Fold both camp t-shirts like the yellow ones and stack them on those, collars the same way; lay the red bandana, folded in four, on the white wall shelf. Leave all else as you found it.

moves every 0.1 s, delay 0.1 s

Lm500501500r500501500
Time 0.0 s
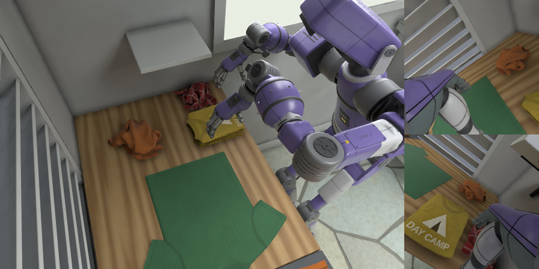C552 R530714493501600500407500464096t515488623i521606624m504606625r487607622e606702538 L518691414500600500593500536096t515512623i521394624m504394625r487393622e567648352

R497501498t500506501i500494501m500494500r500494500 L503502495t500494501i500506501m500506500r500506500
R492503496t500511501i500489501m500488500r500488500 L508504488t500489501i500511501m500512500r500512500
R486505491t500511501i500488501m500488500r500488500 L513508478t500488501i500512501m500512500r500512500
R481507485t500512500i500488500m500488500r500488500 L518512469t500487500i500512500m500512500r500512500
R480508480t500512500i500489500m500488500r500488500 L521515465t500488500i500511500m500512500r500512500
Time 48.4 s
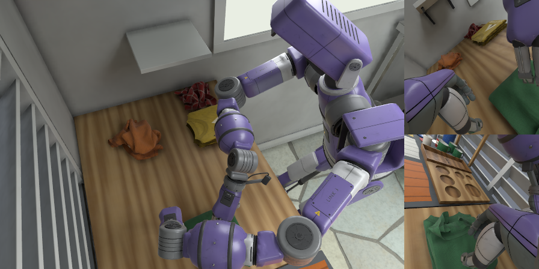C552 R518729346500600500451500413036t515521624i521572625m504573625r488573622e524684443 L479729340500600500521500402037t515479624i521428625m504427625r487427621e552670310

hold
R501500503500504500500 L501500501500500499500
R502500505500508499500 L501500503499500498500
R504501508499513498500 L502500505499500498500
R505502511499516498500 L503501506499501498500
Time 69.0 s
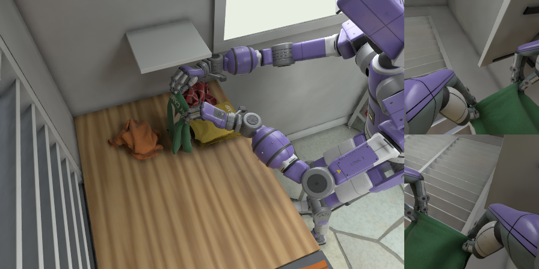C552 R475702467438550439459414471000t520539624i521556627m503552626r488547622e585697516 L488702434415550518550586499001t515463624i521447626m504448628r487453622e590707368

R522501509501500498500 L523502509500500498500e505504496
R523501510501500498500 L523501509500500497500e505504497
R522502510501500497500 L522502509500500497500
R521504509502500497500e518500519 L521504509500500497500
R521506508502500497500 L520506509500501496500
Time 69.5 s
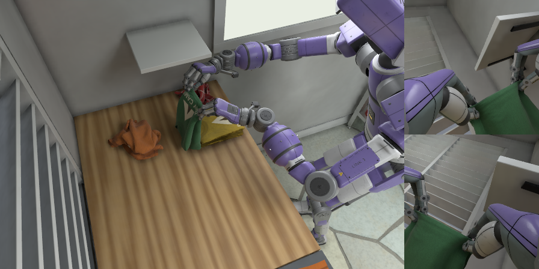C552 R489703472440554441455416470000t520538624i521556627m503552626r488547622e598698531 L502703440417553518554584499001t515463624i521447626m504448628r487453622e594710367

R519509508502500497500 L519509509500501496500
R517513508502499496500 L518513508500500496500
R516516508502499496500 L516515508500500496500
R515517507502500496500 L514516507500500496500e505506502
R514518507503500496500 L514518506500500495500e505505502
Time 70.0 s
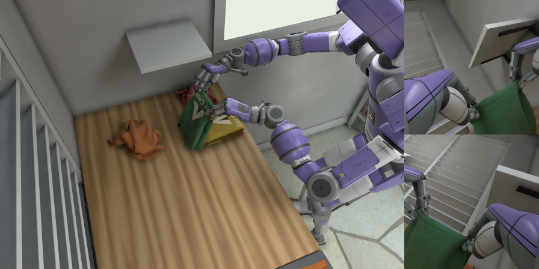C552 R499709476444560443450420466000t520538624i521556627m503552626r488547622e606698538 L511709444422560518560580498001t515463624i521447626m504448628r487453622e597714368

R512518506503500497500 L513519505500500495500e507506503
R509515505502500498500 L510515505500500497500e506505503
R507512503501500498500 L506511503500500498500
R503506502 L503506501
R501502501 L501502500500500499500
